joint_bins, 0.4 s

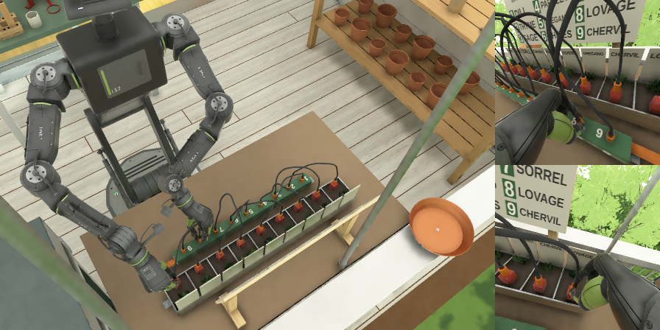R joints 78 32 -90 58 76 -36 47, 698 -182 913, 7 40 -91, 99 -14 1, 1, tips 15 35 123, 16 57 125, 7 45 63, -10 42 56, -22 41 51. L joints 73 1 -97 67 33 -78 132, 607 -44 867, 29 -28 -92, -70 -71 0, 0, tips 15 -36 123, 16 -58 125, 7 -45 63, -10 -42 56, -22 -41 52. Torso joints 443. Base. Camera 1132 -247 2206, -43 31 -85, 56 83 3

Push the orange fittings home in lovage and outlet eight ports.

122 126 129 123 128 133 124 0 128 128 128 128 128 128 128 128 128 128 128 128 128 128 128 128 128 128 127 128 128 128 0 128 128 128 128 128 128 128 127 127 128 127 127 128 127 127 128 128 128 128
